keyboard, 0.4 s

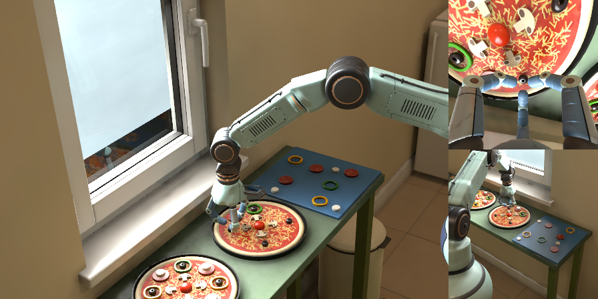R -37 1061 1431, -1 100 1, -72 0 -70, 20, tips 0 -20 132, 15 8 133, -15 9 133. Base. Camera 1097, -3 50 87, 100 5 0

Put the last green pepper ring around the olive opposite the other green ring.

> d6 r4 w4 z16 thumb 0 -9 1 index 10 6 3 middle -10 6 2
